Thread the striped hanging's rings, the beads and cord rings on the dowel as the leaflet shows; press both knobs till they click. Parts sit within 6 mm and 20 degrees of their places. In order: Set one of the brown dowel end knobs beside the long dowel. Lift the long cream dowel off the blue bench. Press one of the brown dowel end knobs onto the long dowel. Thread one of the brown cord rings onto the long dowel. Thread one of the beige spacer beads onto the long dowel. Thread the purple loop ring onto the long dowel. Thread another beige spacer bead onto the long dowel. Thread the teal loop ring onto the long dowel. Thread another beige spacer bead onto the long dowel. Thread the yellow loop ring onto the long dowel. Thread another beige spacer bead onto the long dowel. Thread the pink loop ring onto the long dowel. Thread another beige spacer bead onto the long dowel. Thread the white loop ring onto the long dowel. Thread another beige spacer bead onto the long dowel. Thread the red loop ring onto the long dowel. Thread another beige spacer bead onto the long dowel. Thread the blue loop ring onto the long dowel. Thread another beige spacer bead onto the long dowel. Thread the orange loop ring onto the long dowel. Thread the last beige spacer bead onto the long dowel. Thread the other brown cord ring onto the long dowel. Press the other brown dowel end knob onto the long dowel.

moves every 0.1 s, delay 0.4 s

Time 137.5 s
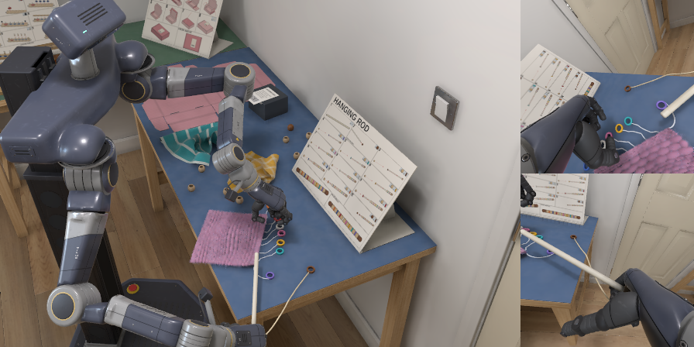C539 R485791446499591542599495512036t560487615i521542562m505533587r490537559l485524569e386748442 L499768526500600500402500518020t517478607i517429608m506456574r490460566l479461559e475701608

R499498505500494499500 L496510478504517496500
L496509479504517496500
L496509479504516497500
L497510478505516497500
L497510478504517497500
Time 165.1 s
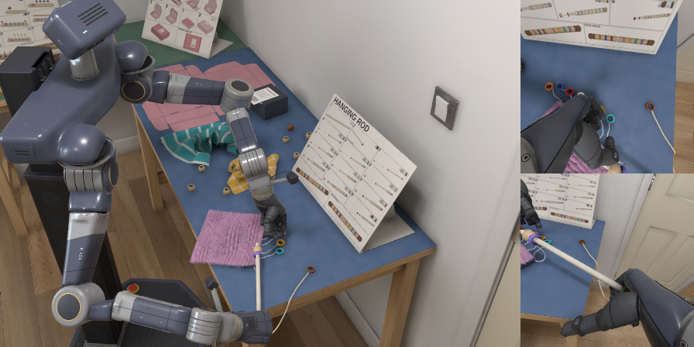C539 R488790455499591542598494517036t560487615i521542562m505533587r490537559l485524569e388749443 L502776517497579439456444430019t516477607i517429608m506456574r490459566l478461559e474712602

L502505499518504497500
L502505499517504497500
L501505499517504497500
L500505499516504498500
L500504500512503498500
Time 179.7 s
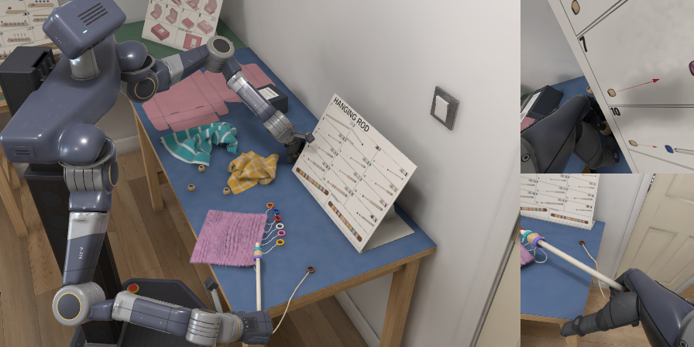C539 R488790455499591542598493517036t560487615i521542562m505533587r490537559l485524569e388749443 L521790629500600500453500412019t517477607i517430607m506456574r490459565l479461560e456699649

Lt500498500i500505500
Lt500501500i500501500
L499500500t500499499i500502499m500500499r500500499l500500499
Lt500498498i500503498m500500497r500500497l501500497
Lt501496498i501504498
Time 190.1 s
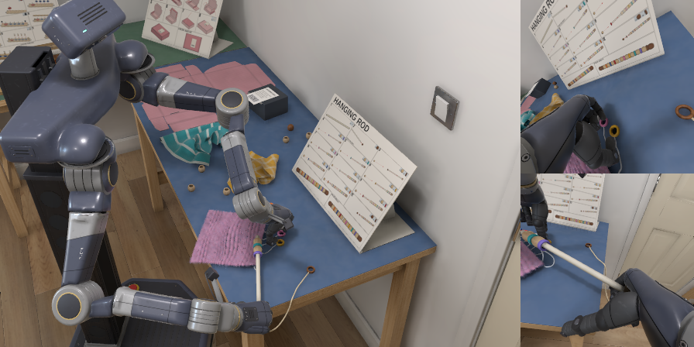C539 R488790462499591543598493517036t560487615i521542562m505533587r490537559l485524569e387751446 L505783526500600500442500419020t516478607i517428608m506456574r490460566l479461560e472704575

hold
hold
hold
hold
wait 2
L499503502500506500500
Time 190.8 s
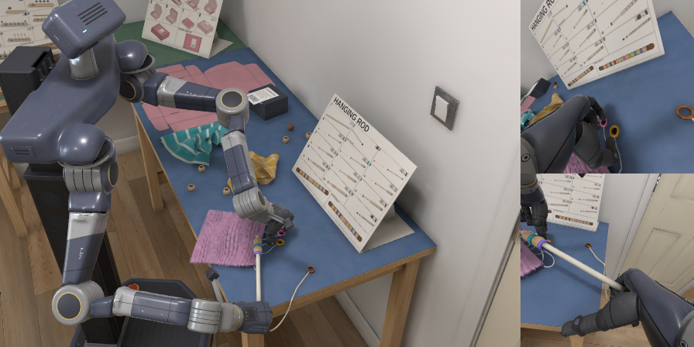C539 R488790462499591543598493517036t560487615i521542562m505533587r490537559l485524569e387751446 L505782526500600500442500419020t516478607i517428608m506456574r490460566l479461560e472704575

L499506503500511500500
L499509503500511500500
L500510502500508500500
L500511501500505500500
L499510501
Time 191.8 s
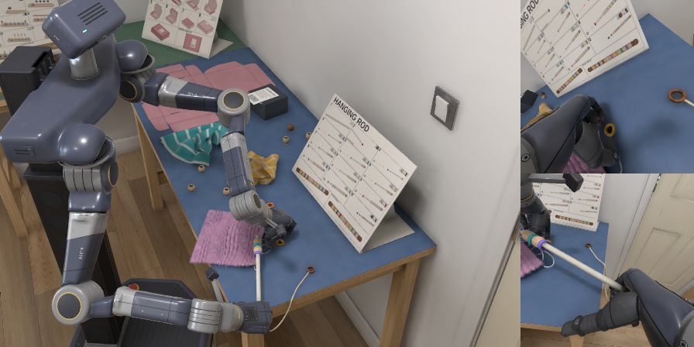C539 R488790462499590543598493517036t560487615i521542562m505533587r490537559l485524569e387751446 L505789527499600500429500430020t516478607i517428608m506456574r490460566l479461560e472707578

Lt501497500i501503500
Lt501495500i501505500
Li501506500
Li500505500
Li500505500
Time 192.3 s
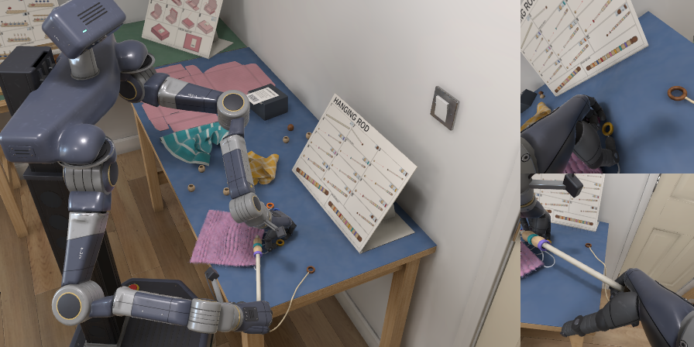C539 R488790462499591543598493517036t560487615i521542562m505533587r490537559l485524569e387751446 L505790527500600500429500429020t516478607i517429608m506456574r490460566l479461560e472707578

Lt500498500i500505500
Lt500497500i501506500
Lt500496500i500503500
Lt500498498i501503498
Lt500495498i501506497m500500497r500500497l500500497
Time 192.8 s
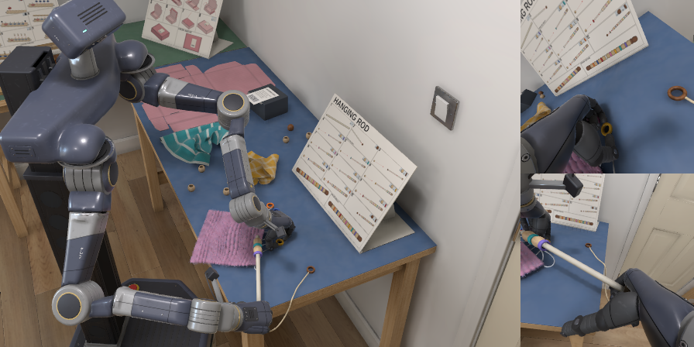C539 R488790462499591543598493517036t560487615i521542562m505533587r490537559l485524569e387751446 L505790527500600500429500429011t517473607i518436608m506456574r490460566l479461560e472707578

hold
Lm500500497r500500497
Lm500500497r500500497l501500498
Lt501497498i501505498m500500497l501499498
Lm500500497r500499498
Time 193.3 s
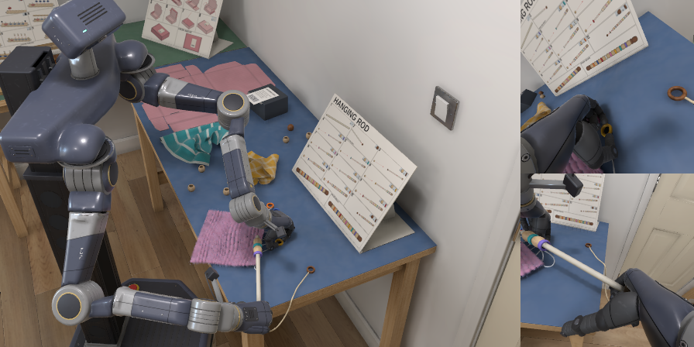C539 R488790462499591543598493517036t560487615i521542562m505533587r490537559l485524569e387751446 L505790527500600500429500429010t517472607i518438609m507456572r490460565l479461558e472707578

Lt500497498l500499499
L499493501
L499485501499500500500e503489502
L498481501496499500500
L497483502493499501500
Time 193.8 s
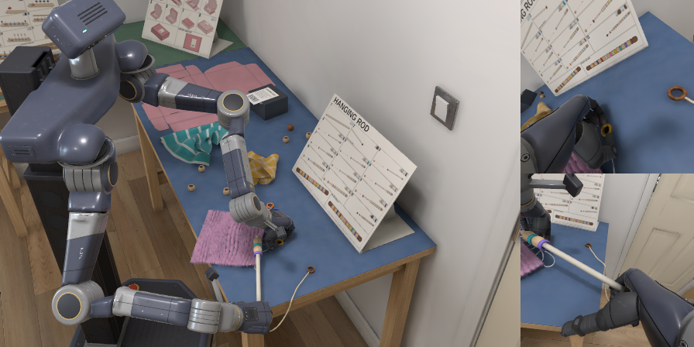C539 R488790462499591543598493517036t560487615i521542562m505533587r490537559l485524569e387751446 L505790527500600500429500429009t518471607i518438609m507456568r490459561l479460555e472707578

L495487502488498503500
L494492502484496504500
L493495502483496503500
L492496502482496503500e503501532
L492496502482496504500
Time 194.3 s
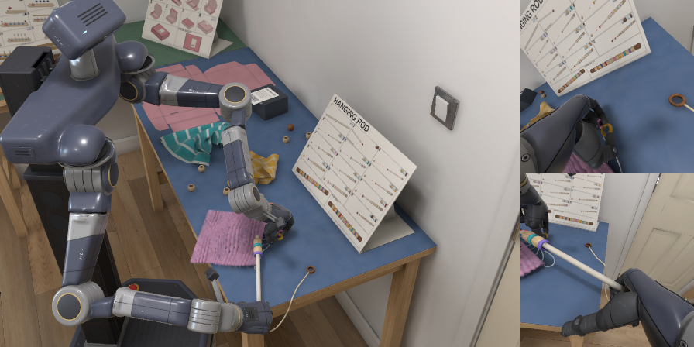C539 R488790462499590543598493517036t560487615i521542562m505533587r490537559l485524569e387751445 L504783527499600492430493429009t518471607i518438609m507456567r490459561l479459555e474702586

L493496502482496504500
L493496502481496504500
L492497502482496504500
L492497502482496504500e492513532
L492497501482496503500e490514532
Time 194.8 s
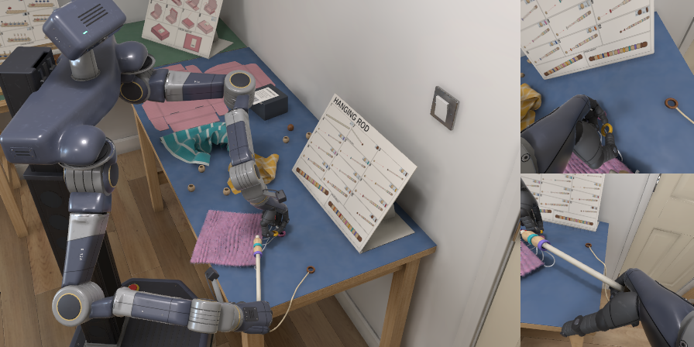C539 R488790462499591543598493517036t560487615i521542562m505533587r490537559l485524569e387751445 L500780526494591460437466430009t518471607i518438609m507456567r490459561l479459555e475704604

L492497501482496503500e488516531
L492498502482496504500e485520530
L493498502481496504500e483520529
L492498501481496503500
L492498501482496503500
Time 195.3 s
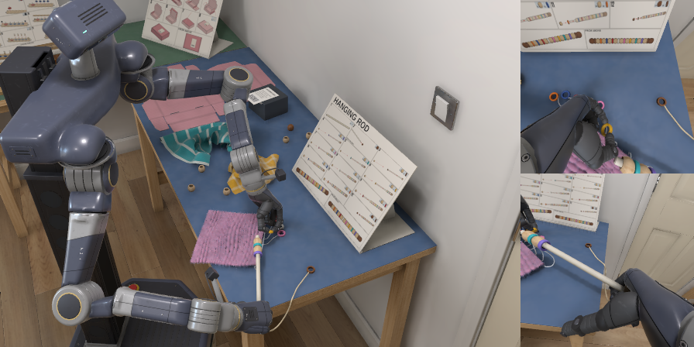C539 R488790462499590543598493517036t560487615i521542562m505533587r490537559l485524569e387751445 L496778525494572431445440442009t518471607i518438609m507456567r490459561l479459555e470712621

L492498501482496504500
L492498500482496504500
L491498500482496503500e476521517
L491499500483497503500e476519514
L492499500484497503500e477518511
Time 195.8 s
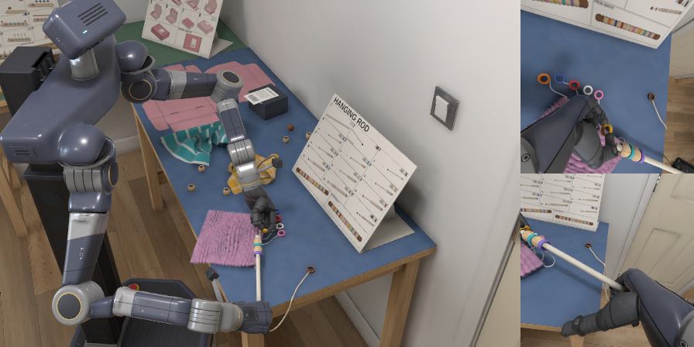C539 R488790462499590543598493517036t560487615i521542562m505533587r490537559l485524569e387751445 L492776525496544410453420463009t518471607i518438609m507456567r490459561l479459555e459724635

L494499500487497503500
L496499500491498502500
L497499501495499501500
hold
hold
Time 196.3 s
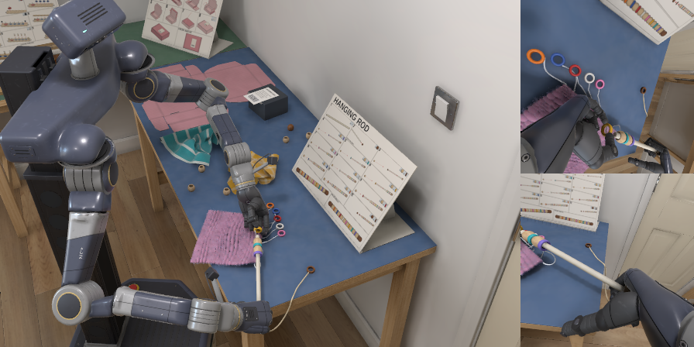C539 R488790462499591542598493517036t560487615i521542562m505533587r490537559l485524569e387751445 L489774524501513401460409487009t518471607i518438609m507456567r490459561l479459555e446735642

hold
hold
L500500499498496500500
L500500497496492499500
L500500496495491499500
L500500496495491499500
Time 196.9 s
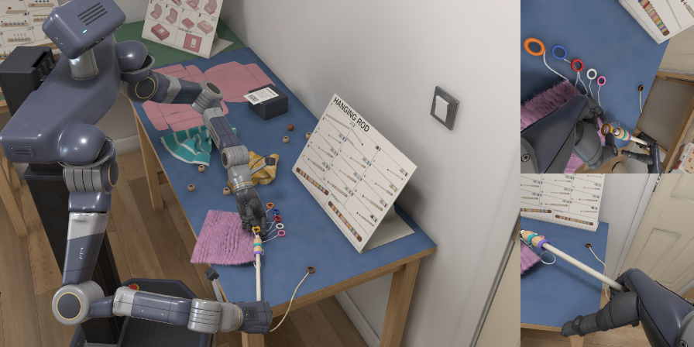C539 R488790462499591542598493517036t560487615i521542562m505533587r490537559l485524569e387751445 L488774524502507400461408493009t518471607i518438609m507456567r490459561l479459555e445736643

L500500495
R500499500 L499500492499498500500
L499500490
L499501490
L500500490e498510487
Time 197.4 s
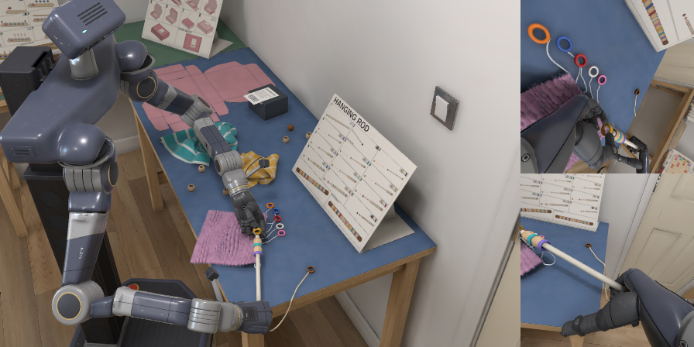C539 R488790462499591542598493517036t560487615i521542562m505533587r490537559l485524569e387751445 L489774521516500401461408494009t518471607i518438609m507456567r490459561l479459555e434748638

L499500489e496511485
L499500488
R499499501 L499500489
L499500494
hold
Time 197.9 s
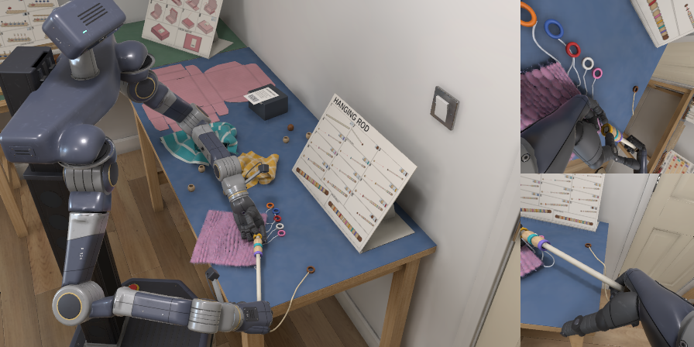C539 R488790462499591542598493517036t560487615i521542562m505533587r490537559l485524569e387751445 L489774515516500401461408494009t518471607i518438609m507456567r490459561l479459555e433753632

hold
hold
hold
hold
hold
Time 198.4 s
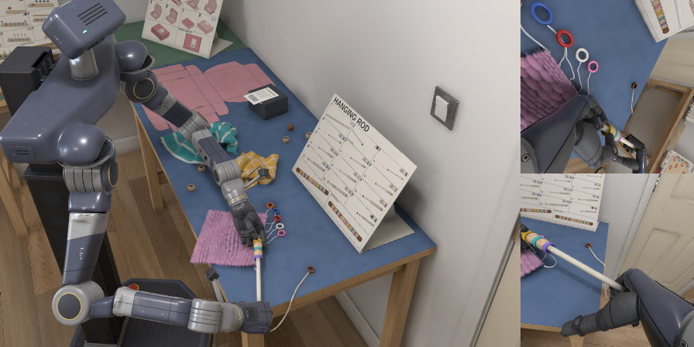C539 R488790462499591543598493517036t560487615i521542562m505533587r490537559l485524569e387751445 L489774512516500401461408494009t518471607i518438609m507456567r490459561l479459555e434754629

hold
hold
hold
hold
Lt500498499i500503499
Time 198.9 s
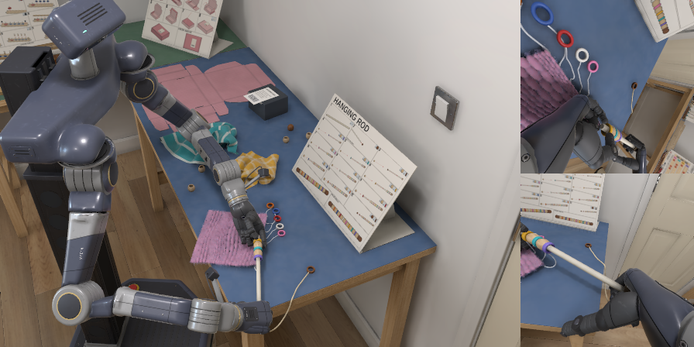C539 R488790462499591543598493517036t560487615i521542562m505533587r490537559l485524569e387751445 L489774512516500401461408494009t518471607i518438609m507456567r490459561l479459555e434754629

Lt500499500i500501500
Lt500501500i500499500
Lt500503500i500497499
Lt500504500i500496500
Lt499506500i499493500m500500501r500500501
Li499493499m500500504r500500502l500501502
Lt499502499m500500505r500501503l500502503
Li500498499m500500505r500501503l500501504
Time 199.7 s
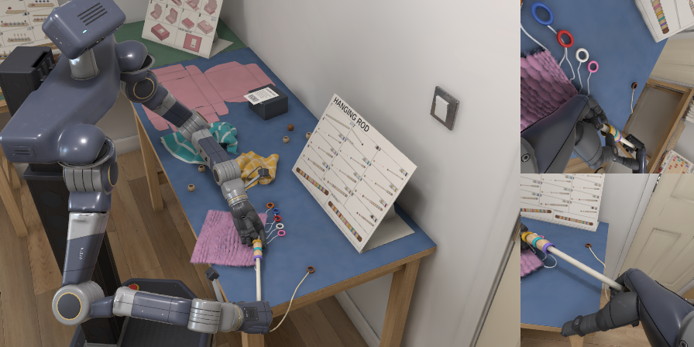C539 R488790462499591542598493517036t560487615i521542562m505533587r490537559l485524569e387751445 L489774512516500401461408494013t518474607i518435609m507456567r490459561l479459555e434754629

Lr500500502l500501502
Lr500500502l500500502
Lm500500501r500500502
L499499504
L500498515
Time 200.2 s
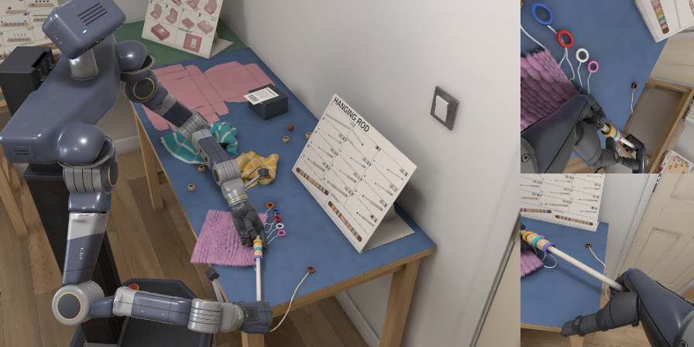C539 R488790462499591542598493517036t560487615i521542562m505533587r490537559l485524569e387751445 L489774512516500401461408494020t517477607i517428608m507456573r490460565l478461559e434754629

L500498526501501499500
L502499533503503498500e503480530
L504499537506505496500e510470535
L508500542509507493500e516459537
L510501545511510492500
L511501547512511491500
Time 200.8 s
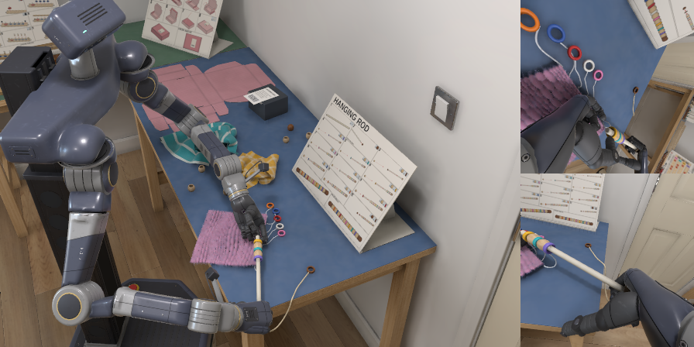C539 R488790462499590543598493517036t560487615i521542562m505533587r490537559l485524569e387751445 L490774521515502401459409493020t517477607i517428608m507456574r490460566l478461559e432750637

L511500547512511491500
L510500547512511491500
L510500547512511491500e496467517
L510501546513511491500e491477514
L511501546513511490500e487487512
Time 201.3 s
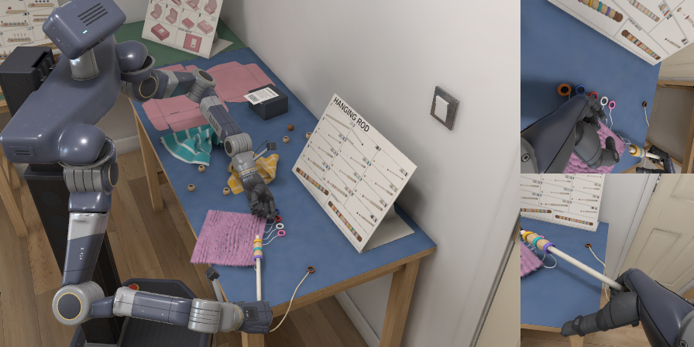C539 R488790462499591542598493517036t560487615i521542562m505533587r490537559l485524569e387751445 L494775546499521402445418483020t517477607i517428608m507456574r490460566l478461559e439725655

L510501546512512490500e486490511
L510501546513512491500e487493509
L510500545513511491500e489493507
L510501545513511491500e489493507
L510501546512511491500e490494506
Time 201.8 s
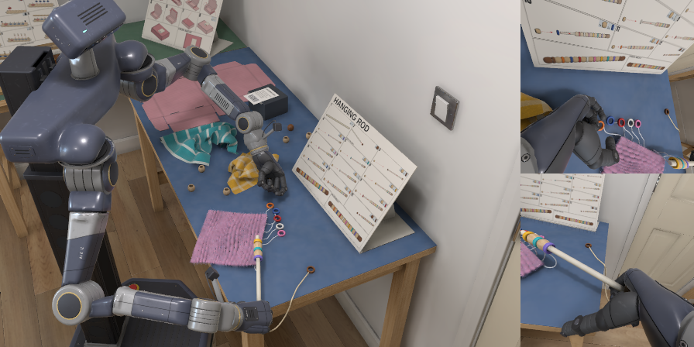C539 R488790463499591542598493517036t560487615i521542562m505533587r490537559l485524569e387751445 L499777572486545412428434478020t517477607i517428608m507456574r490460566l478461559e433713664

L509502546512511491500e491495505
L510501546513511490500e493495504
L510501545513511490500e492496504
L509501545513511491500e493498503
L509501545513511491500e494499502
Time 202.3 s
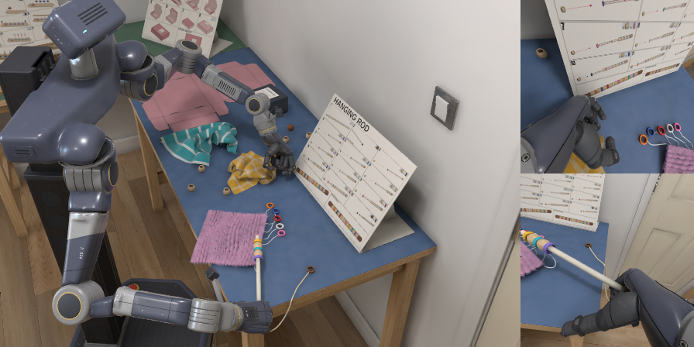C539 R488790463499591542598493517036t560487615i521542562m505533587r490537559l485524569e387751445 L504779598478567429414452481020t517477607i517428608m507456574r490460566l478461559e427709667

L509502545513511491500e494500502
L509502544513511490500e494501502
L512501541512511490500e499502500
L517501536512510491500
L525502523513510491500
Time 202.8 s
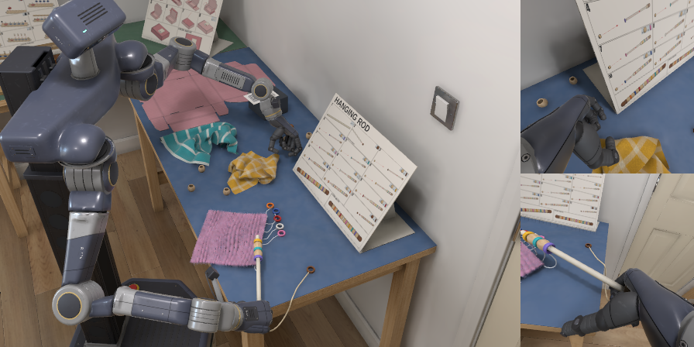C539 R488790463499591542598493517036t560487615i521542562m505533587r490537559l485524569e387751445 L509780624479585452405471491020t517477607i517429608m507456574r490460566l478461559e423708669

L535502511513511491500
L544500500512510491500e537501484
L548500494512510491500e540500480
L548499493512510491500e537501477
L542499493510508492500
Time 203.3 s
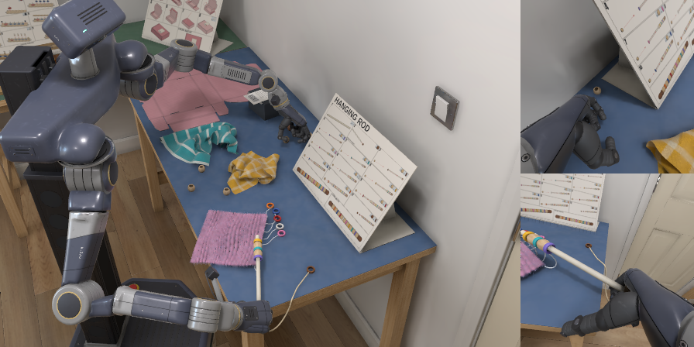C539 R488790463499591542598493517036t560487615i521542562m505533587r490537559l485524569e387751445 L522782641487597477401488506020t517477607i517429608m507456574r490460566l478461559e428710667

L531499495508506494500
L519499496505504495500
L508499498
L501499499501500499500
hold
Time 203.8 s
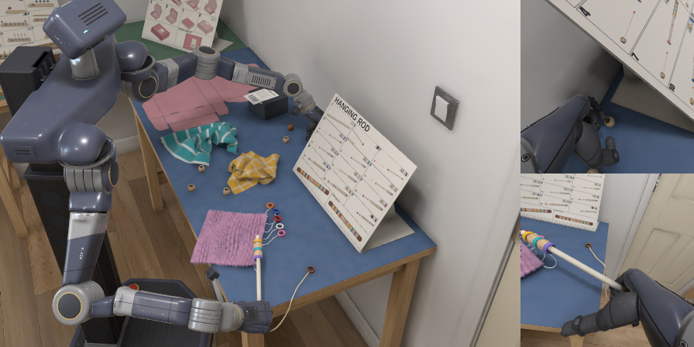C539 R488790462499591542598493517036t560487615i521542562m505533587r490537559l485524569e387751445 L546782640498600498402498521020t517477607i517429608m507456574r490460566l478461559e446711656

hold
L499500500
hold
hold
L499507500
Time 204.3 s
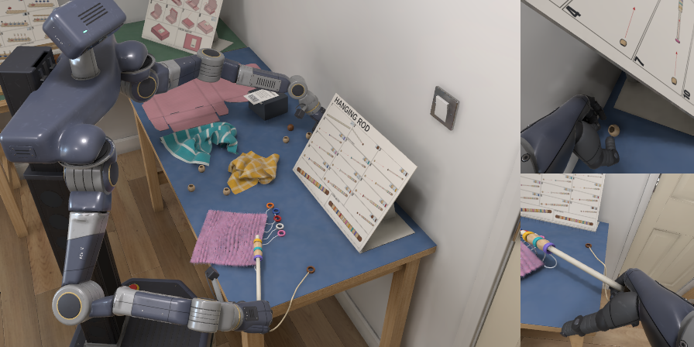C539 R488790463499591542598493517036t560487615i521542562m505533587r490537559l485524569e387751445 L548782639500600500403500522020t517477607i517429608m507456574r490460566l478461559e448711654

L500515499
L500515499499500500500
L500511499
L499507500
L499504500
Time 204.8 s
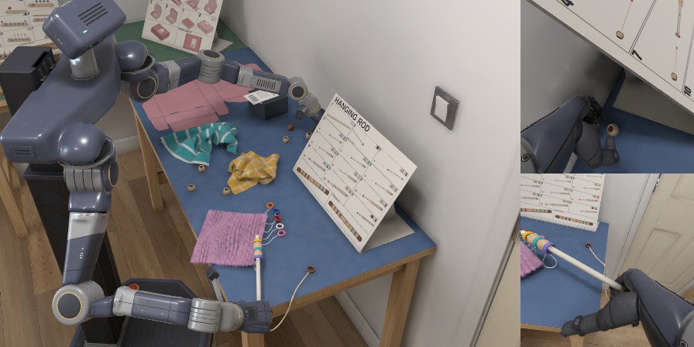C539 R488790463499591542598493517036t560487615i521542562m505533587r490537559l485524569e387751445 L548786639500600500403500522020t517477607i517429608m507456574r490460566l478461559e448714653

hold
hold
hold
Lt500498500i500502500
Lt501495500i500505500
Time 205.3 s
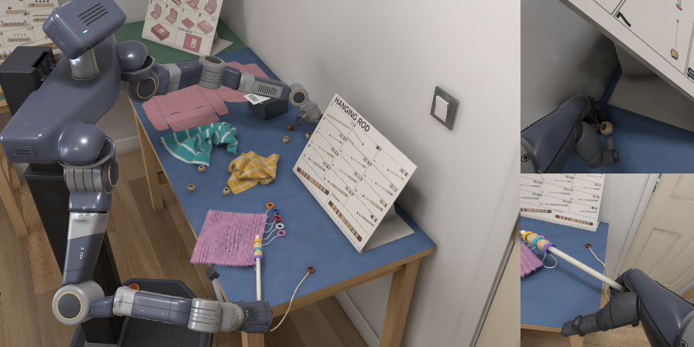C539 R488790463499591542598493517036t560487615i521542562m505533587r490537559l485524569e387751445 L548790639500600499403500522020t517477607i517429608m507456574r490460566l478461559e449717652

hold
Li501505500
Lt500498500i501505500
Li501505500
Lt500498500i500505500
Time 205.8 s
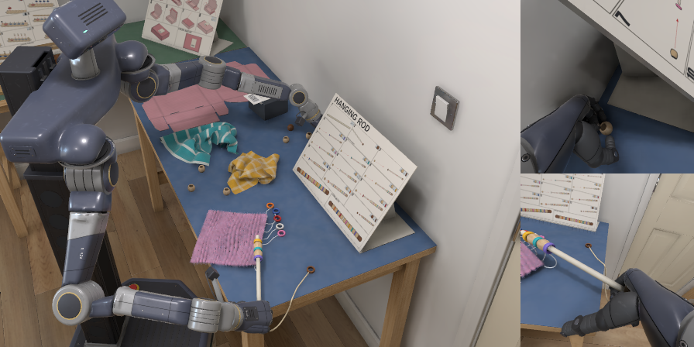C539 R488790463499591542598493517036t560487615i521542562m505533587r490537559l485524569e387751445 L548790639500600499403500522014t517474607i517433608m507456574r490460566l478461559e449717652

Lt500500499i500501499
Lt500498498i500503498m500500497r500500497l501500498
hold
Lt501496499i501504499m500500497r500500497l501500497
Lm500500497r500500497l501500497
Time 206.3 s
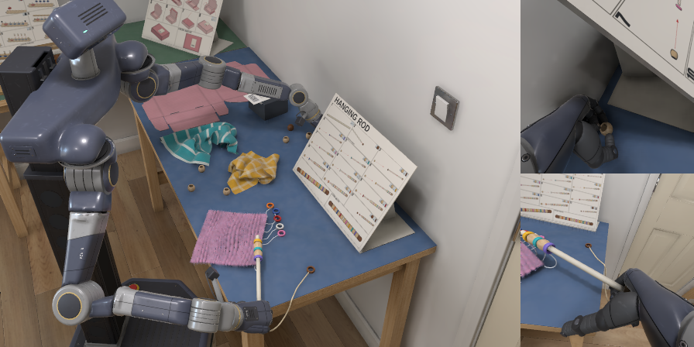C539 R488790463499591542598493517036t560487615i521542562m505533587r490537559l485524569e387751445 L548790639500600499403500522011t517472607i518437608m507456574r490460566l478461559e449717652

Lt500497499m500500497r500500497
Li500505498m500500497r500500497l500500498
R499499506 L498494500m500500497r500499497l500500498
R499500514501499500500 L497486500e499489505
R499500516 L491480502498498501500i501505498m500500497l500499498
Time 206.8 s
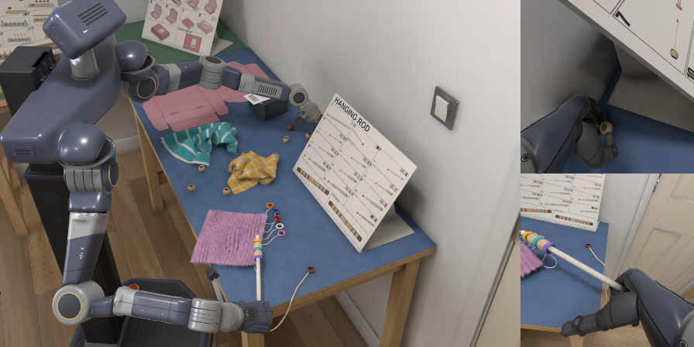C539 R488790463499591542598493517036t560487615i521542562m505533587r490537559l485524569e387751445 L548790639500600499403500522009t518471606i518437608m507456569r490460561l479461555e449717652

R498499513 L482479503496496503500
R498499509 L470482505494495506500m500499498r499499499l500499499
R499499505 L460484508492493507500e473487523
L454486509491491508500e466487524
L452488508490491509500e464489521
